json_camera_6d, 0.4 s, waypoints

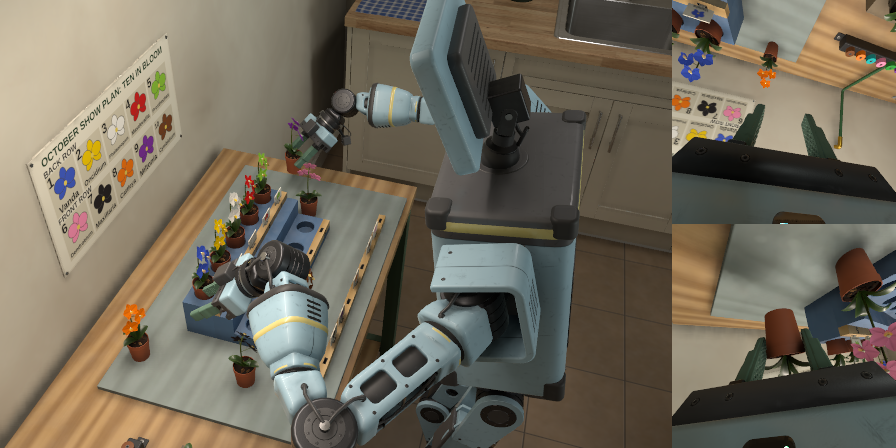R -115 -185 1982, -69 71 15, 48 60 -64, 47. L -245 146 1320, -74 37 56, -23 64 -73, 53. Base. Camera 2124, 2 -75 -66
{"right": {"position": [-0.115, -0.185, 1.982], "rotation": [0.542, 0.364, 0.758, 0.484, 0.602, -0.635], "gripper": 0.047}, "left": {"position": [-0.245, 0.146, 1.320], "rotation": [0.627, 0.673, 0.393, -0.232, 0.642, -0.731], "gripper": 0.053}, "base": [0.000, 0.000, 0.000]}

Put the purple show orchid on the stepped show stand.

{"right": {"position": [-0.120, -0.215, 1.837], "rotation": [0.602, 0.481, 0.638, 0.231, 0.660, -0.715], "gripper": 0.046}, "left": {"position": [-0.246, 0.146, 1.320], "rotation": [0.627, 0.673, 0.393, -0.231, 0.643, -0.730], "gripper": 0.053}, "base": [0.000, 0.000, 0.000]}
